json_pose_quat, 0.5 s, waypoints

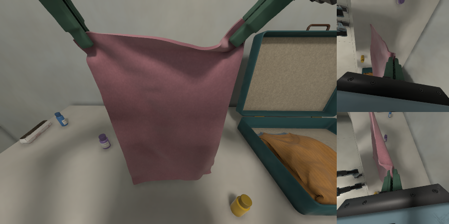R 439 -120 522, 37 50 -78, 92 -12 36, 3. L 441 147 518, 39 -19 -90, 92 4 39, 3. Base. Head 0 34. Camera 205 0 522, 83 0 -57, 0 -100 0
{"right": {"position": [0.439, -0.120, 0.522], "rotation": [0.051, -0.672, -0.662, -0.327], "gripper": 0.003}, "left": {"position": [0.441, 0.147, 0.518], "rotation": [0.209, 0.688, 0.691, 0.072], "gripper": 0.003}, "base": [0.000, 0.000, 0.000], "head": [0.000, 0.600]}

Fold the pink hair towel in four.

{"right": {"position": [0.420, -0.065, 0.517], "rotation": [0.060, -0.673, -0.665, -0.319], "gripper": 0.000}, "left": {"position": [0.421, 0.203, 0.513], "rotation": [0.202, 0.690, 0.692, 0.064], "gripper": 0.000}}
